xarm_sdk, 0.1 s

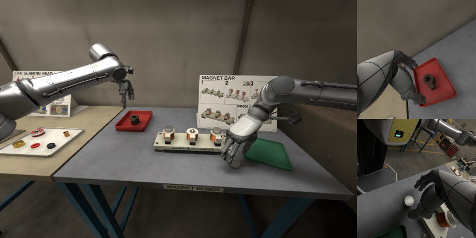R 430 -297 53, 1 1 -100, -22 98 0, 70, tips 12 8 134, 26 94 135, 6 94 135, -11 43 71. L 796 108 160, 0 0 -100, -99 14 0, 89, tips 10 2 134, 26 -104 135, 7 -104 135, -11 -44 71. Camera 144 -20 390, 86 -18 -48, -20 -98 0
right.set_servo_cartesian([429.6, -296.9, 53.3, 179.8, 0.4, -167.3])
right.set_gripper_position(573)
right.move_thumb(11.6, 7.7, 133.9)
right.move_index(25.9, 93.9, 135.5)
right.move_middle(6.4, 93.7, 135.2)
right.move_ring(-10.5, 43.5, 71.3)
left.set_servo_cartesian([795.9, 108.2, 159.8, -179.9, 0.0, -98.2])
left.set_gripper_position(730)
left.move_thumb(10.1, 1.6, 133.7)
left.move_index(26.1, -103.6, 135.4)
left.move_middle(6.6, -103.8, 135.3)
left.move_ring(-10.8, -43.9, 71.3)

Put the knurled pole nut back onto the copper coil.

right.set_servo_cartesian([428.4, -297.9, 47.9, 179.9, 0.2, -167.3])
right.set_gripper_position(572)
right.move_thumb(11.9, 7.7, 133.9)
right.move_index(25.8, 94.4, 135.5)
right.move_middle(6.4, 93.9, 135.3)
right.move_ring(-10.5, 43.5, 71.4)
left.set_servo_cartesian([795.7, 108.2, 159.9, -179.9, 0.0, -98.2])
left.set_gripper_position(734)
left.move_thumb(10.3, 1.5, 133.7)
left.move_index(26.0, -103.7, 135.4)
left.move_middle(6.6, -103.7, 135.3)
left.move_ring(-10.8, -43.9, 71.4)
